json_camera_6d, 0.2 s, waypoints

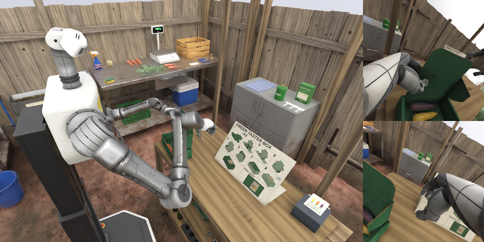R 129 71 1154, 1 66 76, 81 -45 38, 48, tips 13 19 134, 25 83 135, 6 83 135, -12 83 132. L -5 15 1361, 39 84 -39, -90 25 -35, 1, tips 19 -48 130, 24 -65 134, 5 -65 133, -11 -64 132. Base. Camera 1822, 0 -82 -57
{"right": {"position": [0.129, 0.071, 1.154], "rotation": [-0.585, -0.609, 0.536, 0.811, -0.447, 0.377], "gripper": 0.048, "thumb": [0.013, 0.019, 0.134], "index": [0.025, 0.083, 0.135], "middle": [0.006, 0.083, 0.135], "ring": [-0.012, 0.083, 0.132]}, "left": {"position": [-0.005, 0.015, 1.361], "rotation": [0.192, -0.488, -0.852, -0.902, 0.253, -0.349], "gripper": 0.001, "thumb": [0.019, -0.048, 0.130], "index": [0.024, -0.065, 0.134], "middle": [0.005, -0.065, 0.133], "ring": [-0.011, -0.064, 0.132]}, "base": [0.000, 0.000, 0.000]}

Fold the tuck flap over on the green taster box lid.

{"right": {"position": [0.136, 0.053, 1.151], "rotation": [-0.597, -0.499, 0.628, 0.795, -0.470, 0.383], "gripper": 0.048, "thumb": [0.014, 0.019, 0.134], "index": [0.025, 0.082, 0.136], "middle": [0.006, 0.082, 0.135], "ring": [-0.012, 0.083, 0.132]}, "left": {"position": [-0.006, 0.022, 1.362], "rotation": [0.201, -0.486, -0.850, -0.904, 0.242, -0.353], "gripper": 0.000, "thumb": [0.018, -0.070, 0.118], "index": [0.022, -0.047, 0.126], "middle": [0.006, -0.056, 0.130], "ring": [-0.012, -0.061, 0.131]}, "base": [0.000, 0.000, 0.000]}
